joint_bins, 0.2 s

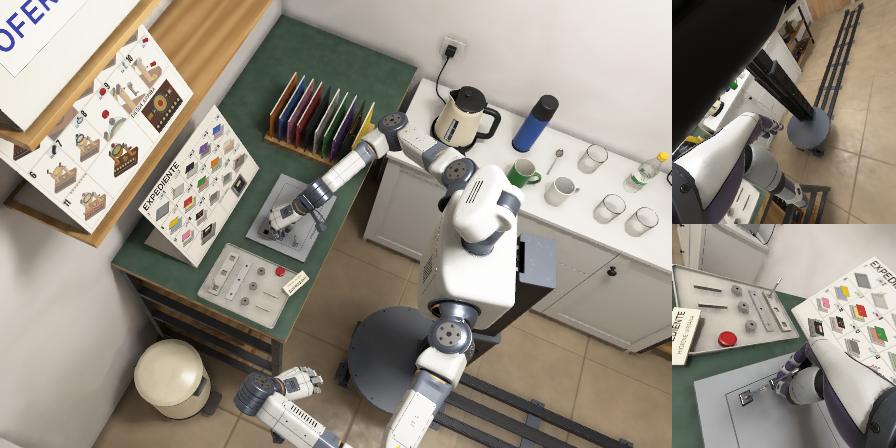R joints 49 47 -72 105 38 -48 37, 554 -140 45, 6 6 -100, 88 46 8, 0, tips 15 38 124, 16 55 126, 6 43 69, -10 41 61, -21 40 55. L joints 68 71 -66 97 117 -111 -113, 398 379 212, 0 0 -100, 82 57 0, 96, tips 15 12 123, 21 -106 124, 4 -106 125, -13 -107 122, -28 -104 102. Torso joints 779. Camera 398 645 1703, -1 -46 -89, -98 -17 10

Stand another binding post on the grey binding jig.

127 127 128 126 127 130 128 1 128 128 128 128 128 128 128 128 128 128 128 128 128 128 128 128 128 128 128 128 128 128 255 128 128 128 128 128 128 128 128 128 128 128 128 128 128 128 128
